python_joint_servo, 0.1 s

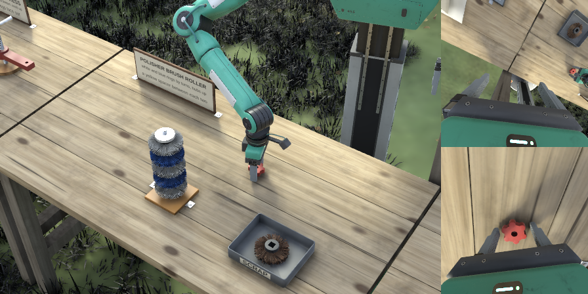R joints 29 50 -73 102 -135 69 -37, 416 -273 21, 0 -1 -100, 100 3 0, 68. L joints 96 57 -84 122 99 -98 66, 475 250 486, 0 0 -100, 0 -100 0, 110. Torso joints 854. Camera 1862 149 1518, -69 -26 -68, -32 95 -3
right.servo_j([0.504, 0.869, -1.268, 1.786, -2.362, 1.203, -0.638])
right.gripper.move(0.068)
left.servo_j([1.681, 0.998, -1.463, 2.130, 1.728, -1.708, 1.146])
left.gripper.move(0.110)
torso.move(0.854)

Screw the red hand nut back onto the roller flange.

right.servo_j([0.504, 0.870, -1.268, 1.785, -2.363, 1.200, -0.638])
